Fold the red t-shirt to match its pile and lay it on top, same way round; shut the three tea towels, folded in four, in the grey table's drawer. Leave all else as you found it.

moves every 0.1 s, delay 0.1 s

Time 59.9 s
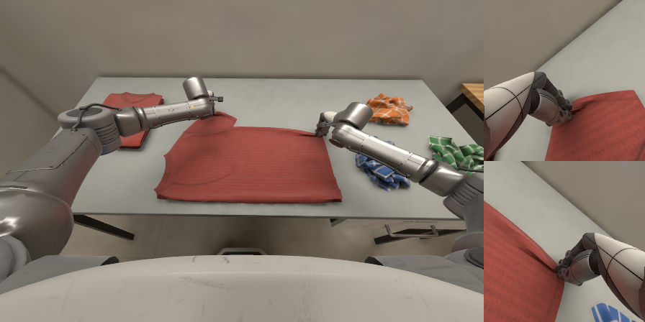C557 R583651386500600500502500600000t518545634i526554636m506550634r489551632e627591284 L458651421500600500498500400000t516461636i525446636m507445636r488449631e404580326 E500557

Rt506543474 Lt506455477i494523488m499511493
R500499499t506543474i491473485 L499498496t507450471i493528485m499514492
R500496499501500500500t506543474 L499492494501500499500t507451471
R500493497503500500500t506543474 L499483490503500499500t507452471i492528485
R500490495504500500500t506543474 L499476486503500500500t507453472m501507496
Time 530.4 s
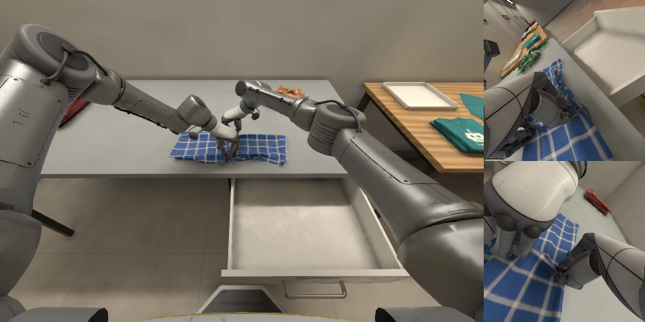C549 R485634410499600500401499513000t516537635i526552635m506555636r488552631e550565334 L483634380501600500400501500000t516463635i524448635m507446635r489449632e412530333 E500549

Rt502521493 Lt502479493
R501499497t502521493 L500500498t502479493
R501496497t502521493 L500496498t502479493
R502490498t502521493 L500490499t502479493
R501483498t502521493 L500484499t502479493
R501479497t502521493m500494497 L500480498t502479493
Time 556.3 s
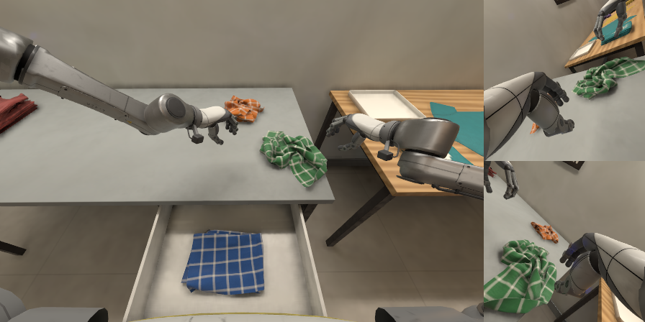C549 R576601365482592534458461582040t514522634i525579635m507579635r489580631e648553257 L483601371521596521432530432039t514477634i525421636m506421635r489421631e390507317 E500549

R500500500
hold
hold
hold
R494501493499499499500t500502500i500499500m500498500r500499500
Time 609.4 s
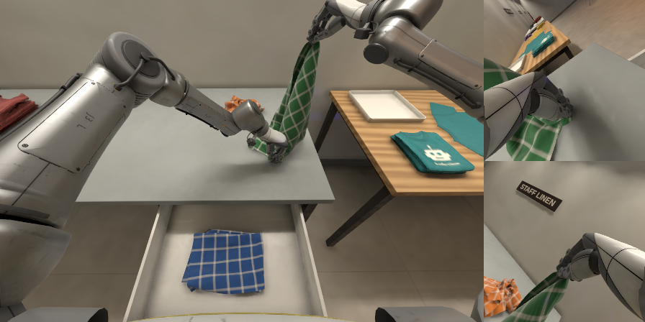C549 R551539412467577555461436566000t518546636i525556636m506555636r489551631e627548301 L528633373501600499400501495000t518455635i526445636m506448635r489449632e442533336 E500549

Rt502518493 L498496498t502484494
Rt502518494 L496491497t502485494
Rt502518494 L494485496t501485494m499504498
Rt502518494 L492479495t501485494
Rt502518494 L491475495t501485494
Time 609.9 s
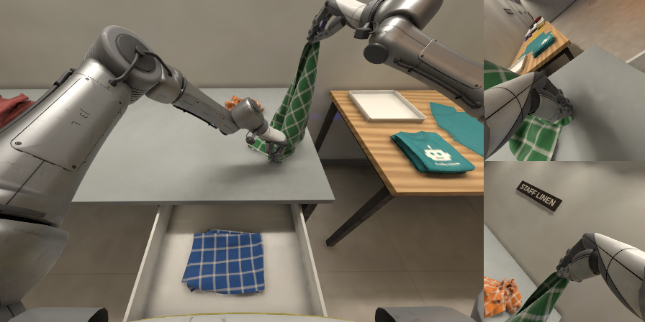C549 R551539412467577555461436566000t518545636i525556636m506554636r489551631e627548301 L527629372501600499400501495000t518453634i526445636m506449635r489449632e440528335 E500549

Rt502518494 L491475495t501485494
Rt502518493 L493479496501500500500t501485494
Rt502518493 L495485496t501485495
Rt502518493 L496491498t500501500i499500499m500496500r500496500
Rt502518494 Li499499500
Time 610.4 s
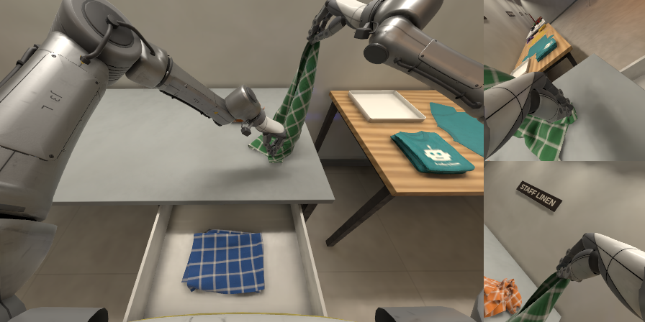C549 R551539412467577555461436566000t518545635i525556636m506554636r489551631e627548301 L524619370501600501400501495000t518454635i526445636m506449635r489449632e436519334 E500549

Rt502518494 L499499499t500501500
Rt502518494 Lt501497499i500502499m500499500
Rt502518494 Li500503499
Rt502518494
Rt502518493 Lt501496499i499503499
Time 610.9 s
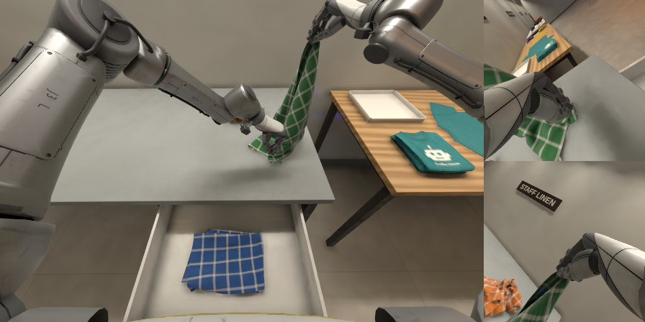C549 R551539412467577555461436566000t518546636i525556636m506554636r489551631e627548301 L523619370501600500400501495000t518454634i526444636m506446635r489445632e436519334 E500549

Rt502518493
Rt502518493 Lt501497499
Rt502518494
Rt502518494
Rt502518494 Lm500501500
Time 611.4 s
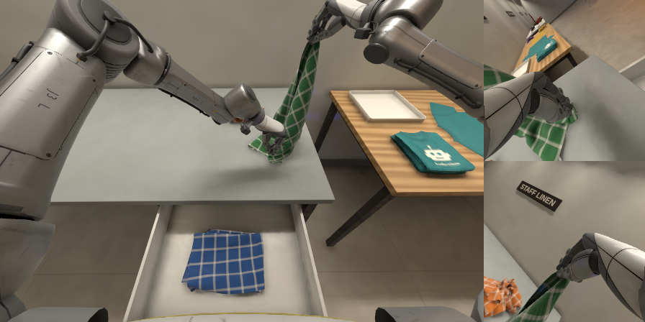C549 R551539412467577555461436566000t518545635i525556636m506554636r489551631e627548301 L523619370501600500400501495000t518454634i526444636m506446635r489445632e436519334 E500549

Rt502518494
Rt502518494
Rt502518493
Rt502518493
Rt502518493
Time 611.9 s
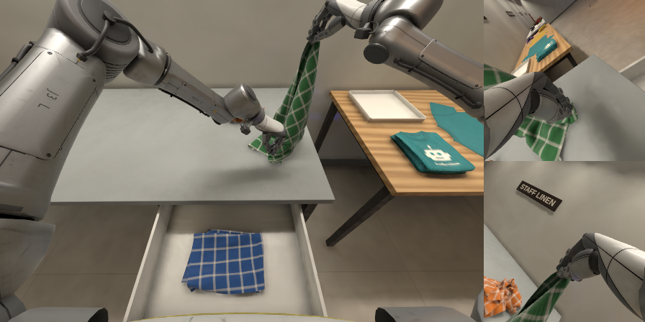C549 R551539412467577555461436566000t518546635i525556636m506554636r489551631e627548301 L523619370501600500400501495000t518454634i526444636m506446635r489445632e436519334 E500549

Rt502518494
Rt502518494
Rt502518494
Rt502518494
Rt502518494
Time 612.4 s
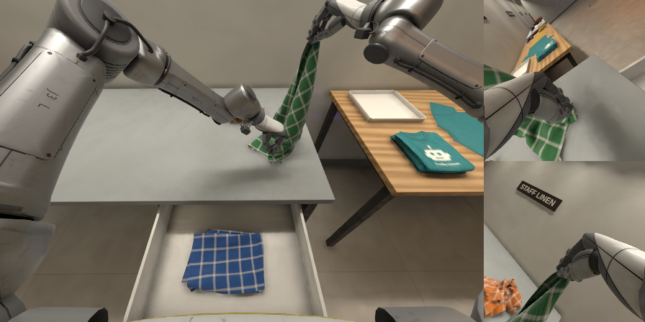C549 R551539412467577555461436566000t518546636i525556636m506554636r489551631e627548301 L523619370501600500400501495000t518454634i526444636m506446635r489445632e436519334 E500549

Rt502518493
Rt502518493
Rt502518493
Rt502518494
Rt502518494
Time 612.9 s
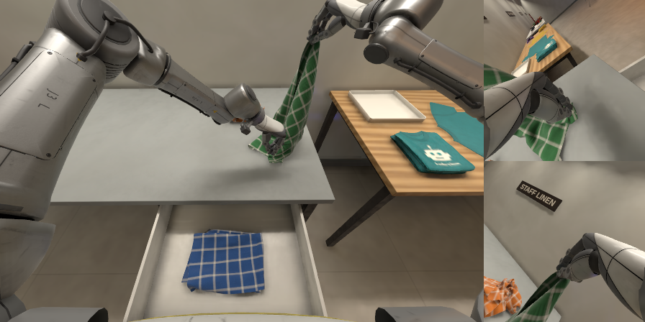C549 R551539412467577555461436566000t518545636i525556636m506554636r489551631e627548301 L523619370501600500400501495000t518454634i526444636m506446635r489445632e436519334 E500549

Rt502518494
Rt502518494
Rt502518494
Rt502518493
Rt502518493
Rt502518493
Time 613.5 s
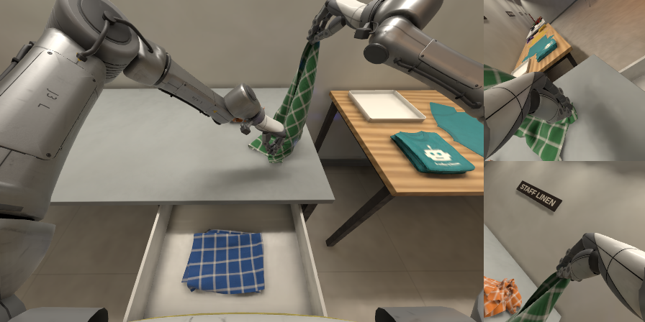C549 R551539412467577555461436566000t518545635i525556636m506554636r489551631e627548301 L523619370501600500400501495000t518454634i526444636m506446635r489445632e436519334 E500549

Rt502518494
Rt502518494
Rt502518494 Li499502499
Rt502518494 Lt501497499
Rt502518494
Rt502518493 Li500503499
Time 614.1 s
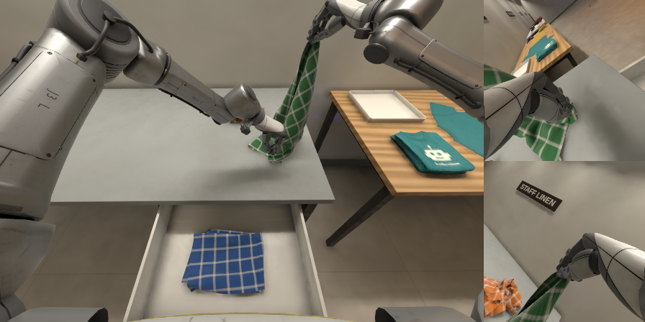C549 R551539412467577555461436566000t518545635i525556636m506554636r489551631e627548301 L523619370501600500400501495000t518454634i526444636m506446635r489445632e436519334 E500549

Rt502518493
Rt502518493
Rt502518494 Li499503499
R499498499t502518494 Li499502499r500499500
R499496499t502518494 Lt499503499i500497500m501495500r500494500
R499494499t502518494 L498499498500499500500t498513500i500488501m500489501r500488500
R499492499t502518493 L498499497500497500500t497519500i501484501m500485501r500484500
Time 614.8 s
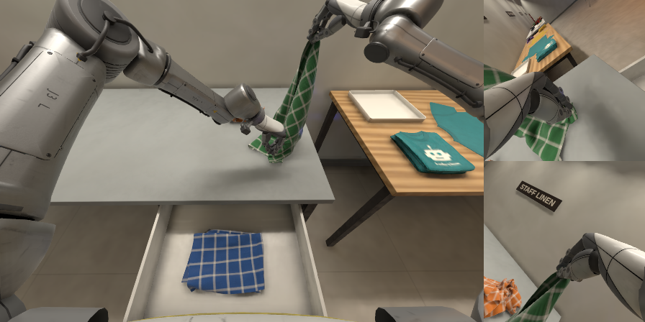C549 R551538412467577555461436566000t518546636i525556636m506554636r489551631e627548301 L523619370501600500400501495000t518456634i526442636m507443635r489441632e436519334 E500549

R499490499501500500500t502518493 L497500496500497500500i499486500m500485500r500487500
R499489499t502518493 L497500496500497500500
R499489500t502518494e498492503 L498500497500496500500t500502500i499498499
R499489500t502518494 L498499497500496500500
R500488500501500500500t502518494 L497500496500497500500
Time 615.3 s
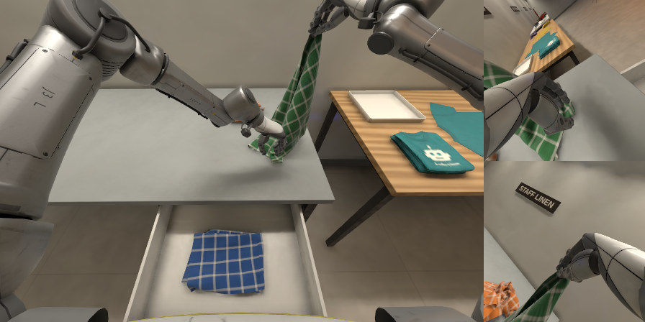C549 R551533413467576556461435565000t518545636i525556636m506554636r489551631e626544302 L523620369501600500401501488031t515473634i525426635m507426635r489426632e435518334 E500549

R500489499t502518494 L497500496500497500500
R499489500t502518494 L498500496500497500500
R499489500t502518493 L498500497500497500500
R499490499t502518493 L498500497500497500500
R499491499501500500500t502518493 L498499497500497500500
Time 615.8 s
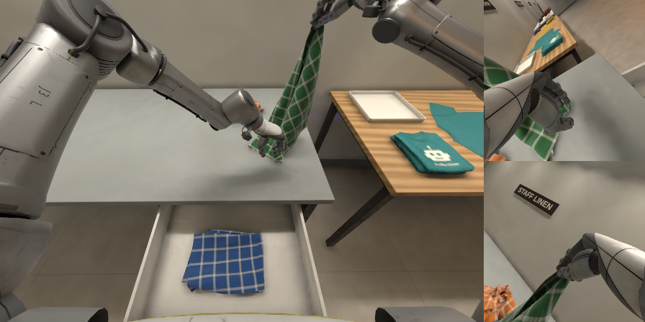C549 R551528413467576556461435565000t518545635i525556636m506554636r489551631e626541303 L522620368501600500402501482030t515473634i525426635m507426635r489426632e434518333 E500549

R499493499t502518494 L498499497
Rt502518494 L499499498
R499498499t502518494
Rt502518494
Rt502518494 L499499499
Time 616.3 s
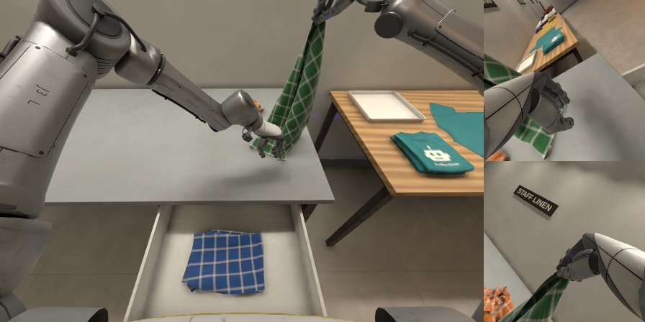C549 R552527414467575557461434564000t518546636i525556636m506554636r489551631e626541303 L522620367501600500402501481030t515473634i525426635m507426635r489426632e434517333 E500549

Rt502518493
Rt502518493
Rt502518493
Rt502518494
Rt502518494
Rt502518494
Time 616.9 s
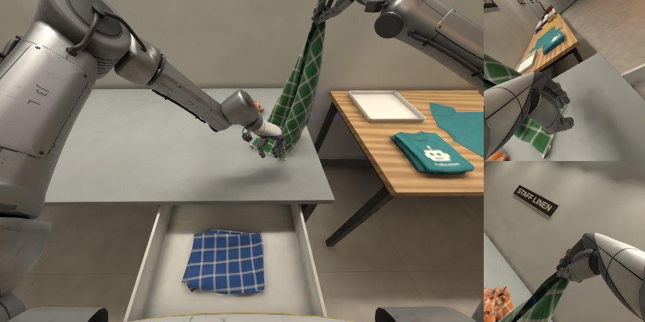C549 R552527414467575557461434564000t518545636i525556636m506554636r489551631e626541303 L522620367501600500402501481030t515473634i525426635m507426635r489426632e434517333 E500549

Rt502518494
Rt502518494
Rt502518493
Rt502518493
Rt502518493 L499499499500499500500
Rt502518494 L501499500500497500500
Rt502518494 L503499501501494500500
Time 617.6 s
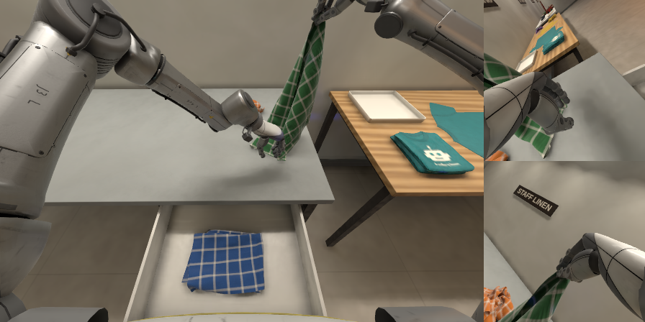C549 R552527414467575557461434564000t518545635i525556636m506554636r489551631e626541303 L522620367501600500402501479030t515473634i525426635m507426635r489426632e434517333 E500549

Rt502518494 L505500502501490500500
Rt502518494 L507500504500487499500
Rt502518494 L508500506500486499500
Rt502518493 L508501506501486500500
Rt502518493 L508502506501486500500
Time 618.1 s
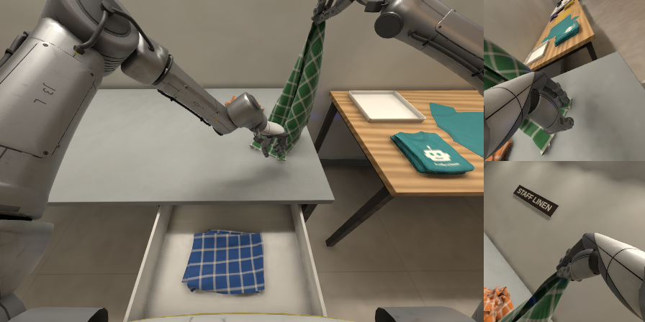C549 R552527414467575557461434564000t518546636i525556636m506555636r489551631e626541303 L525621370501600500408501460030t515473634i525426635m507426635r489426632e438516333 E500549

Rt502518493 L509503507501486500500
Rt502518494 L509503507501486500500
Rt502518494 L509503508501486500500
Rt502518494 L509504508500486500500
Rt502518494 L509504508500486500500
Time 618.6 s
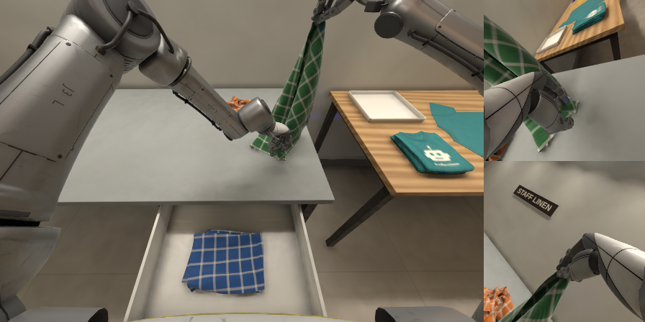C549 R552527414467575557461434564000t518545636i525556636m506554636r489551631e626541303 L531623375501600500424501435030t515473634i525426635m507426635r489426632e449515332 E500549

Rt502518494 L510505508501486500500
Rt502518493 L510505509501486500500
Rt502518493 L510507509501485500500
Rt502518493 L510510509501486500500e524513497
Rt502518494 L508511508501488500500e517517499
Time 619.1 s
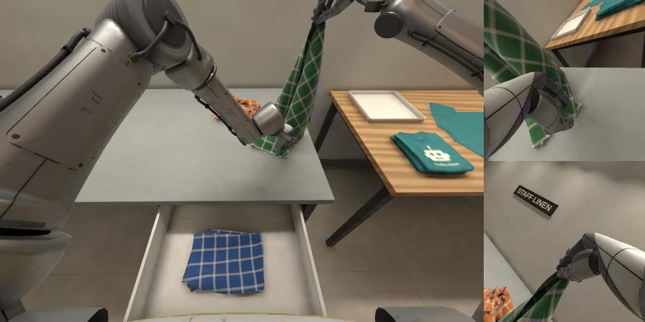C549 R551527414467575557461434564000t518545635i525556636m506554636r489551631e625541303 L537627380501600501443501418030t515473634i525426635m507426635r489426632e461518330 E500549

Rt502518494 L505509506501492501500e511515500
Rt502518494 L502504503501495500500
R498498498t502518494
Rt502518494
Rt502518493
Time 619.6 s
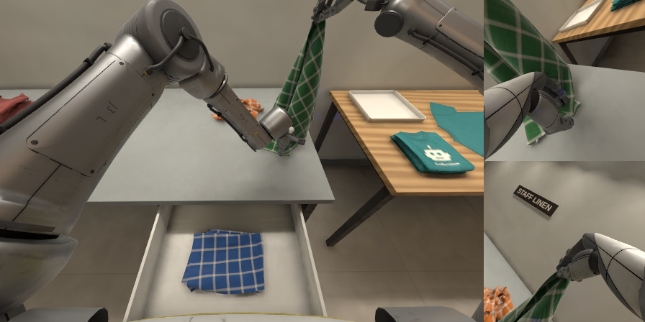C549 R551526414467575557461434564000t518546636i525556636m506554636r489551631e625541303 L539630382501600501451501413030t515473634i525426635m507426635r489426632e464521330 E500549

Rt502518493
Rt502518493
Rt502518494
Rt502518494 L499499499
Rt502518494
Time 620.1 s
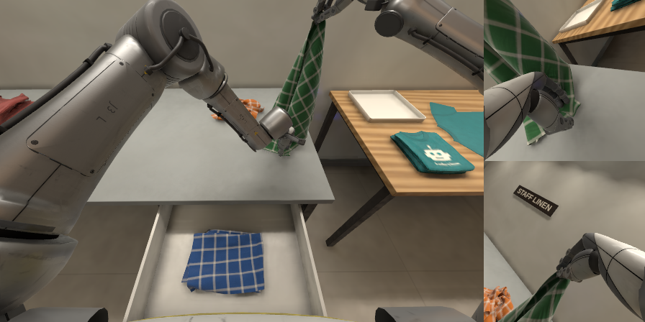C549 R551526414467575557461434564000t518545636i525556636m506554636r489551631e625541303 L539630382501600501450502413030t515473634i525426635m507426635r489426632e464521330 E500549

Rt502518494
Rt502518494
Rt502518493
Rt502518493
R499502499t502518493
R500507499t502518494 L499499499e501505501
R501511500t502518494 L499500500e499507502
R501514501t502518494 Le499507502
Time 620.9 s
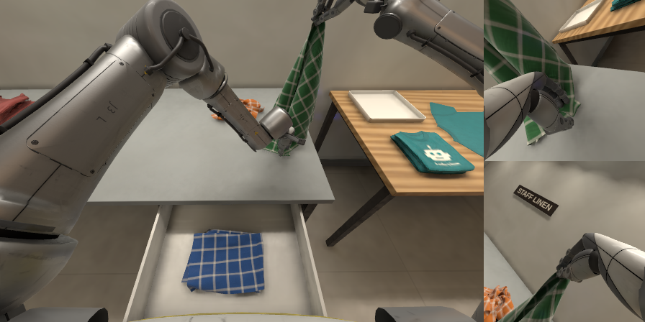C549 R552529414467575557461434564000t518545636i525556636m506554636r489551631e626542303 L539630382501600501451501413030t515473634i525426635m507426635r489426632e463522331 E500549

R501515502t502518494 L500499501e500508502
R501514502t502518494 L501499503500499500500e500509502
R500511502t502518493 L504500507500498500500e503511501
R500510501t502518493 L508500510500497500500e508516501
R499508501t502518493 L510501510500497500500e510517500
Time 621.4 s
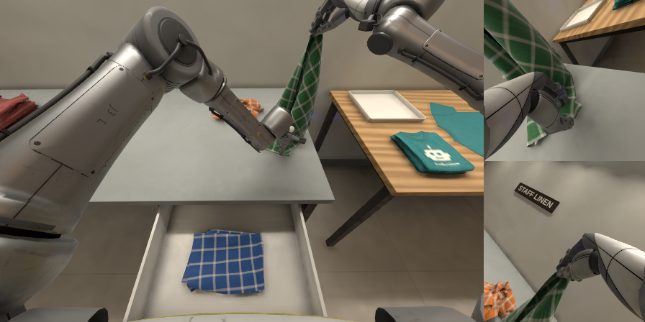C549 R553536416467575557461434564000t518546635i525556636m506554636r489551631e626547302 L540630385501600501452501412030t515473634i525426635m507426635r489426632e463526332 E500549

R499505501t502518494 L508500509e510513499
Rt502518494 L504500506501499500500e508509499
Rt502518494 Le503507500
Rt502518494
Rt502518494
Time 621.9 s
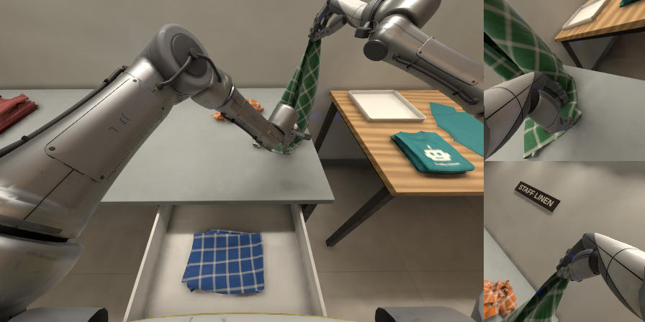C549 R553538416467575557461434564000t518546636i525556636m506554636r489551631e626548303 L543631389500600501454501411030t515473634i525426635m507426635r489426632e465530331 E500549

Rt502518493
Rt502518493
Rt502518493
Rt502518494 L499499500
Rt502518494 L499500503e501509501
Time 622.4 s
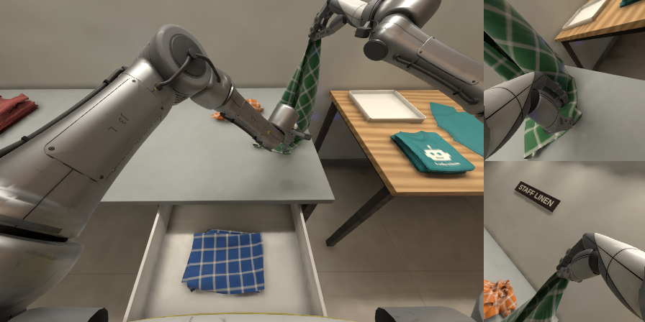C549 R553538416467575557461434564000t518545635i525556636m506554636r489551631e626547303 L543631389500600501454501411030t515473634i525426635m507426635r489426632e465530331 E500549

Rt502518494 L499502504e499513502
Rt502518494 L499504503e500514502
Rt502518494 L499505502e500515502
Rt502518493 L499505500e498515502
Rt502518493 L499504499e497512501
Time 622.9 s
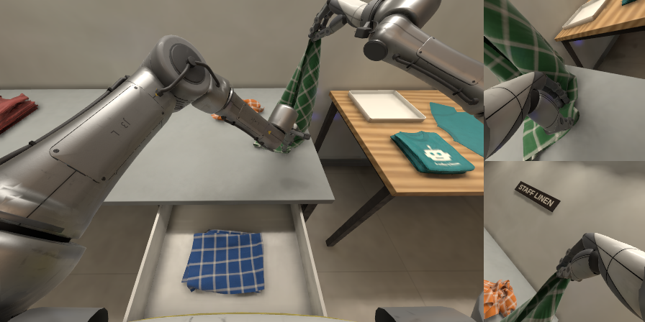C549 R553538416467575557461434564000t518546636i525556636m506555636r489551631e626548302 L544633391500600501454501411030t515473634i525426635m507426635r489426632e463535333 E500549

Rt502518493
Rt502518494
Rt502518494 Lm500499501
Rt502518494
Rt502518494 Lr500500499
Rt502518494 L498501498
Rt502518493 L498502498m500498501
Rt502518493
Rt502518493 Lm500498502r500500501
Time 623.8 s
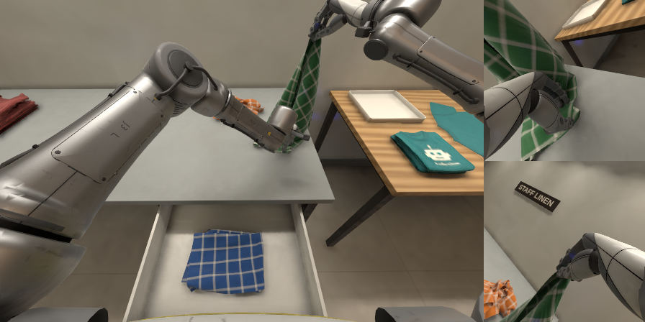C549 R553538416467575557461434564000t518545635i525556636m506554636r489551631e626547303 L544633391501600502454502411030t515473634i525426635m507427635r489426631e463536333 E500549

Rt502518494
Rt502518494 L498503499
Rt502518494
Rt502518494 Lr500499500
Rt502518494 L498503498m499497501
Rt502518493 Lt500499500
Rt502518493 Lm500496502
Rt502518493
Rt502518494
Rt502518494
Rt502518494 Lt500498500i500502500m500501501r500503500
Rt502518494 L498503498499499500500t501496500i500505500m500504500r500505500
Rt502518494 L498503497m500505500r500505500
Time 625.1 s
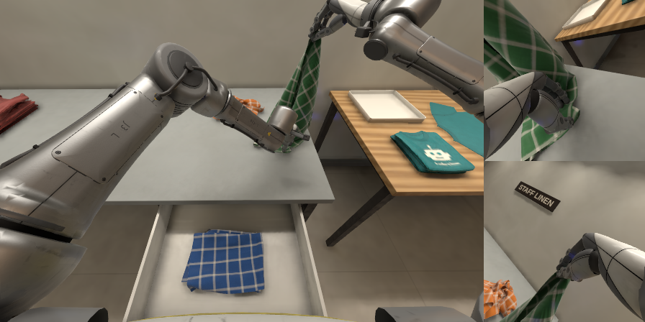C549 R553538416467575557461434564000t518546636i525556636m506554636r489551631e626547303 L544633391501600502454502411027t515471634i525427635m506428635r489427631e463536333 E500549

Rt502518493 L498502496t501496500i500505500r500505500
Rt502518493 L497502496t501496500i500505500m500504501r500505500
Rt502518493 Li500505500r500505500
Rt502518494 L498502496t501496500i500505500m500504501r500505500
Rt502518494 L498503496t501496500i500505500m500504500r500505500
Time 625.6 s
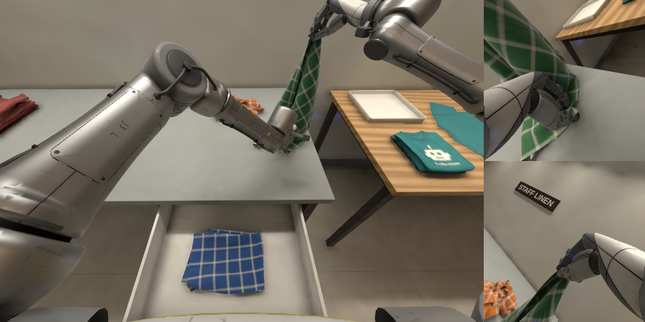C549 R553538416467575557461434564000t518545635i525556636m506554636r489551631e626547303 L543633391501600502455502411014t516466634i525436636m506435635r489436631e462536333 E500549

Rt502518494 L498503496499500500500t501496500i500505500m500504500r500505500
Rt502518494 L498502496t501495500i500506500m500501501r500505500
Rt502518494 L498502496t501495500i500506500m500499501r500505500
Rt502518493 L497503496t501494500i500506500r500506500
Rt502518493 Lt501494500i499507499r500506500
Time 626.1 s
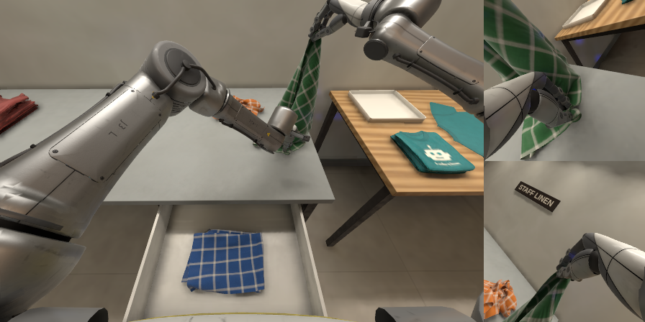C549 R553538416467575557461434564000t518546636i525556636m506555636r489551631e626547303 L543633390500600501455501411005t517461635i526443636m506437635r489445632e462536333 E500549

Rt502518493 L498502497t501493499
Rt502518494 Lt501492499
Rt502518494 Lt501493498m500501500r500499499
Rt502518494 L498503498t501487496i498508497m500503499r500499499
Rt502518494 Lt502482494i497512496m500505499
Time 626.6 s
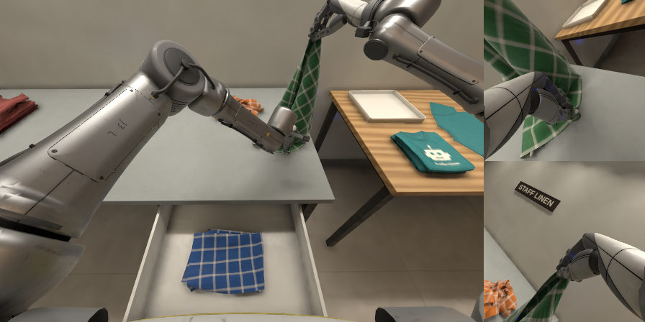C549 R553538416467575557461434564000t518545636i525556636m506554636r489551631e626547303 L543633389500600501455501411002t517459635i526444636m506436635r489447631e462536333 E500549

Rt502518494 Lt502482494
Rt502518493 Lt502482494
Rt502518493 Lt502482494r500501500
Rt502518493 Lt502481494
Rt502518494 Lt502481494
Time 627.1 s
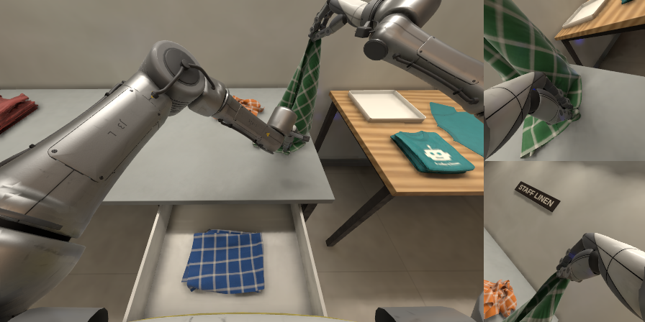C549 R553538416467575557461434564000t518545635i525556636m506554636r489551631e626547303 L543633389501600501455501411001t517459635i526445636m507438635r489448631e461536333 E500549

Rt502518494 Lt502481493
Rt502518494 L498499498t502481493i496512495
Rt502518494 L497493497t502481493e495500501
Rt502518494 L496486495t502481493m500504498e490497502
Rt502518493 L495480494t502481493e490493502
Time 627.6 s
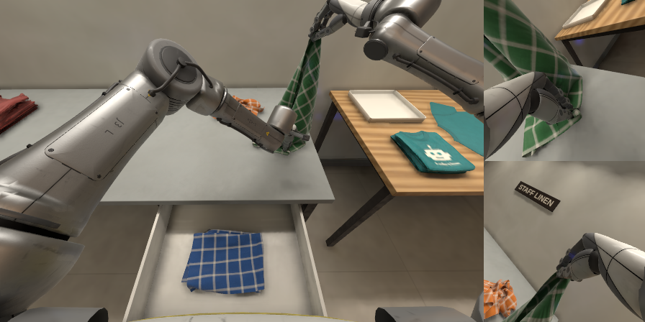C549 R553538416467575557461434564000t518546636i525556636m506555636r489551631e626547302 L542631388501600501455501411001t517459635i526444636m507438635r489448631e459535334 E500549

Rt502518493 L494477493t502481493e491485500
Rt502518493 L493478491t502481493
Rt502518494 L491478490t502481493
Rt502518494 L490480490t502481493
Rt502518494 L491484491t502481493
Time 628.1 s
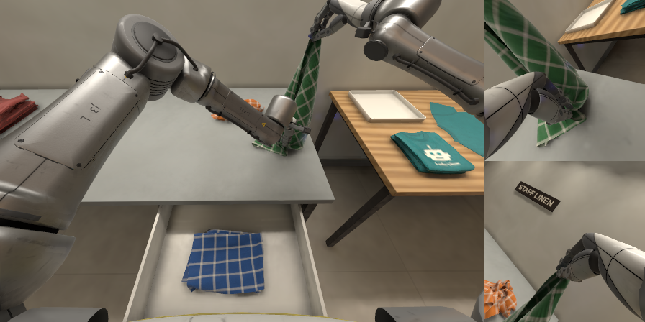C549 R553538416467575557461434564000t518545636i525556636m506554636r489551631e626547302 L538620384501600501455501411001t517458635i526444636m507438635r489448631e452526334 E500549

Rt502518494 L492488492t502481493
Rt502518494 Lt502481493
Rt502518493 L498497498t502481493
Rt502518493 Lt502481493
Rt502518493 Lt502481493
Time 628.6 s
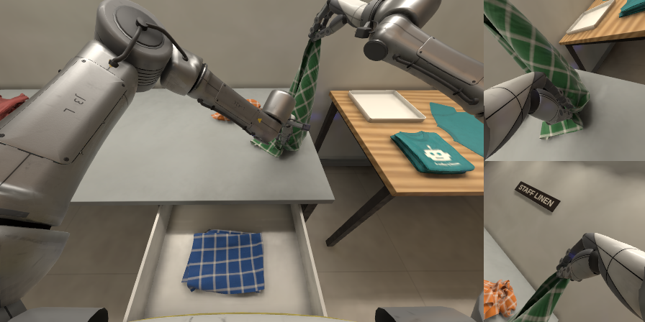C549 R553538416467575557461434564000t518545635i525556636m506554636r489551631e626547302 L537617383500600501455501411001t517458635i526444636m507438635r489448631e450523334 E500549

Rt502518494 Lt502481493
Rt502518494 Lt502481493
Rt502518494 Lt502481493
Rt502518494 Lt502481493
Rt502518494 Lt502481493
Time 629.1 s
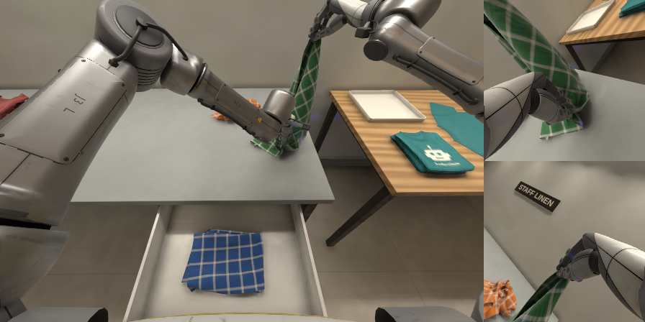C549 R553538416467575557461434564000t518546636i525556636m506554636r489551631e626547302 L537617383500600501455501411001t517458635i526444636m507438635r489448631e450523334 E500549

Rt502518493 Lt502481493
Rt502518493 Lt502481493
R499498497t502518493 L496493498501500500500t502481493
R499497495t502518494 L491485498502500499500t502481493
R498496491t502518494 L484475498503501498500t502481493e481484498
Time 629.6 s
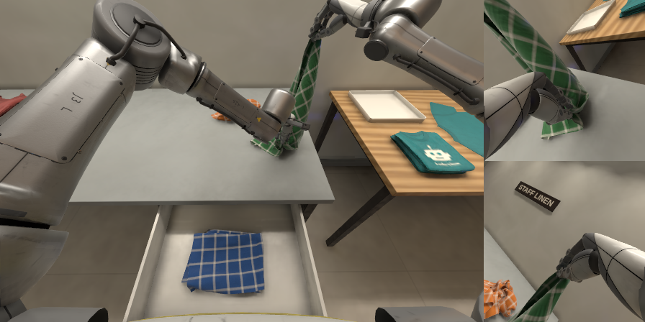C549 R553538416467575557461434564000t518545635i525556636m506554636r489551631e626547302 L536615383501600502455502411001t517458635i526444636m507438635r489448631e449522333 E500549

R498495489500499500500t502518494 L479467497504501498500t502481493e475478496
R498494488t502518494 L476463497505501497500t502481494e470478495
R498494487500499500500t502518494 L475463497505501497500t502481494e468480494
R498495487t502518493 L473465497505501497500t502482493e469482493
R498496488500499500500t502518493 L473465497505501498500t502482493
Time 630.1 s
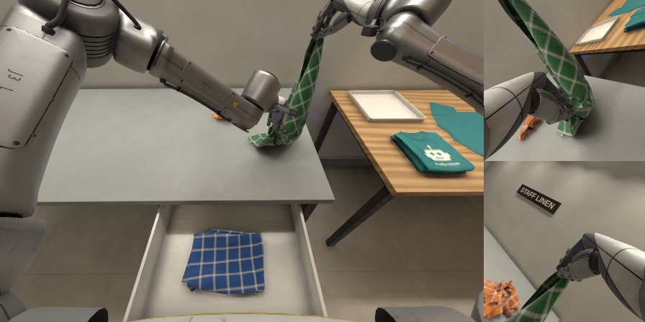C549 R553536410466575557461434564000t518546636i525556636m506555636r489551631e629546299 L524596382506599511454513412001t517458635i526443636m507438635r489448631e431509331 E500549

R498496488t502518493 L473466497505501498500t502482493
R498496487500499500500t502518494 L472467497504501497500t502482494
R498496486t502518494 L471468497504500497500t502482494
R497496486500498500500t502518494 L471470496505500497500t502482494e468488486
R498497487t502518494 L470472496505501498500t502482494
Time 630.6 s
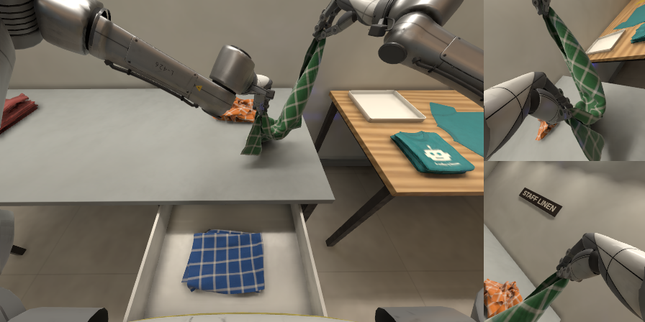C549 R552534404465575556459434563000t518546636i525556636m506554636r489551631e632545295 L510578381512597521454524415001t517458635i526444636m507438635r489448631e412501324 E500549

R498497487t502518494 L470473497505501498500t502482494
R497498487499499500500t502518493 L469475497505501497500t502482494
R497498486t502518493 L468477496505501497500t502482494
R498499486500499500500t502518493 L468478496504501497500t502482494e468497481
R498499486t502518494 L468479496504501497500t502482494e469497480
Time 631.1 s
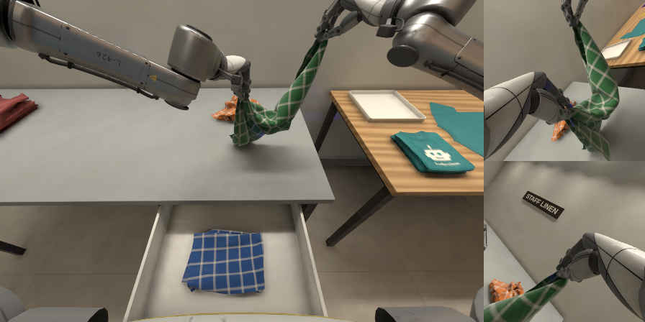C549 R552534398464575555459434563000t518545635i525556636m506554636r489551631e634544292 L495566381516594529454533418001t517458635i526444636m507438635r489448631e397499317 E500549

R498499485t502518494 L467480496504501498500t502482494
R497499485499499499500t502518494 L466481495504501498500t502482494
R497500486t502518494 L465481494504500497500t502482494
R497499486500499500500t502518493 L464481494504500497500t502482494
R497499485500499500500t502518493 L464482493504501498500t502482494
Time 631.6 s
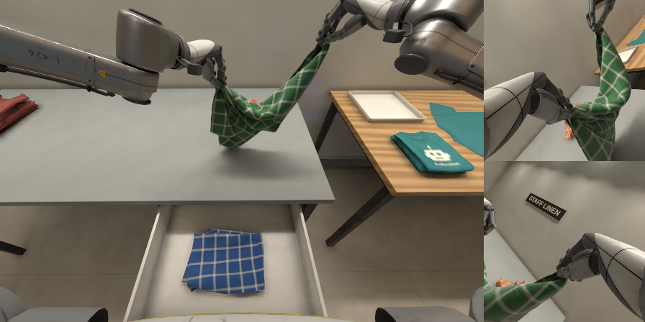C549 R551534391464576554457435563000t518546636i525556636m506555636r489551631e637544288 L478556379521591536455542421001t517458635i526443636m507438635r489448631e379499304 E500549

R497499484t502518493 L464483492504501498500t502482494e472503470
R497500484t502518494 L463483492504501497500t502482494e473504468
R497500485499499500500t502518494 L462483492504501497500t502482494
R496500485t502518494 L461485491504501498500t502482494
R496500484500499500500t502518494e505495491 L461486491504501498500t502482494
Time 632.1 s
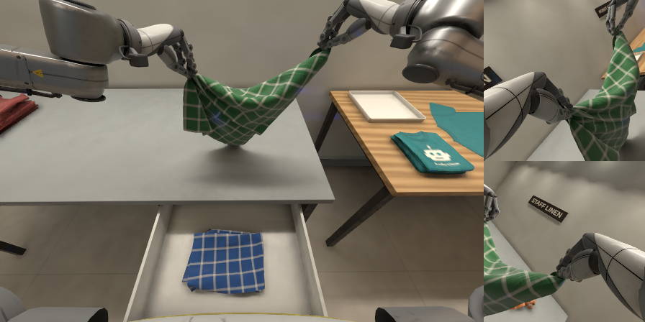C549 R549534383463576554457435562000t518545636i525556636m506554636r489551631e640543283 L457546375526586543455551426001t517458635i526443636m507438635r489448631e360503283 E500549

R497501484500499500500t502518494e504494491 L460486491504500497500t502482494
R497501484t502518493e503497493 L459487490504500497500t502482494
R497501484499499499500t502518493e503499494 L459489489504501497500t502482494
R497501483t502518493 L458489490504501498500t502482494
R497502483500499500500t502518494 L457490490504501498500t502482494
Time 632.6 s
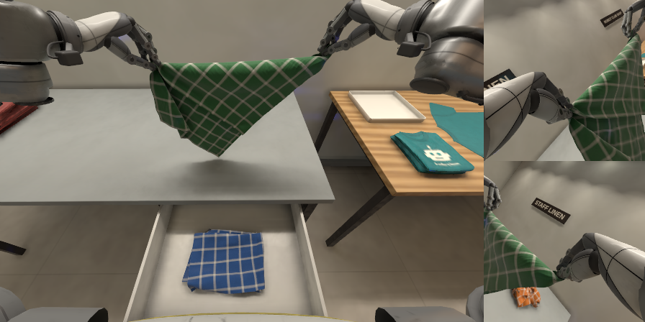C549 R548535375463577553455436562000t518545635i525556636m506554636r489551631e642541278 L435540371531581550457558431001t517457635i526443637m507437635r489448631e350509263 E500549

R497502483500499500500t502518494 L458491489504501497500t502482494
R498502486t502518494 L463494490504500498500t502482494
R499501489t502518494 L471495493503500498500t502483494
R500500493500499500500t502518493 L483497496t502485494
Rt502518493 Lt502485494
